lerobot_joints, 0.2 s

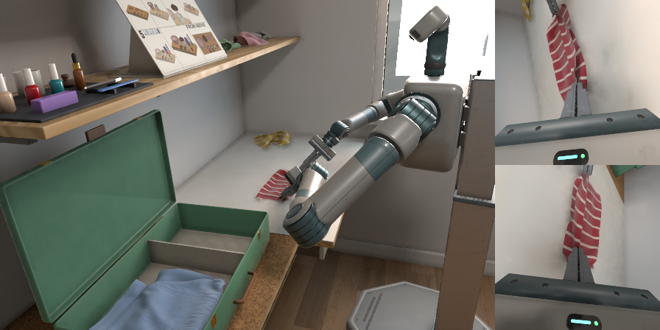R joints 56 54 -84 121 -142 34 -31, 585 -113 30, 49 61 -62, 71 13 69, 2. L joints 39 53 -72 135 12 -59 164, 539 140 30, 68 -40 -62, -67 3 -75, 2. Torso joints 690. Base. Camera -111 1386 738, 51 -77 -38, -85 -53 -7
{"right_j1.pos": 56.0, "right_j2.pos": 53.9, "right_j3.pos": -83.5, "right_j4.pos": 120.9, "right_j5.pos": -141.8, "right_j6.pos": 33.8, "right_j7.pos": -31.2, "right_grip.pos": 1, "left_j1.pos": 39.0, "left_j2.pos": 53.1, "left_j3.pos": -71.6, "left_j4.pos": 135.3, "left_j5.pos": 11.6, "left_j6.pos": -59.2, "left_j7.pos": 164.3, "left_grip.pos": 1, "t1.pos": 690.0, "forward.pos": 0.0, "left.pos": 0.0, "turn_left.pos": 0.0}

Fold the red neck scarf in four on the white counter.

{"right_j1.pos": 55.6, "right_j2.pos": 54.2, "right_j3.pos": -83.4, "right_j4.pos": 121.2, "right_j5.pos": -142.3, "right_j6.pos": 33.8, "right_j7.pos": -31.0, "right_grip.pos": 0, "left_j1.pos": 38.6, "left_j2.pos": 53.4, "left_j3.pos": -71.4, "left_j4.pos": 135.4, "left_j5.pos": 11.8, "left_j6.pos": -58.7, "left_j7.pos": 164.5, "left_grip.pos": 0, "t1.pos": 689.8, "forward.pos": 0.0, "left.pos": 0.0, "turn_left.pos": 0.0}
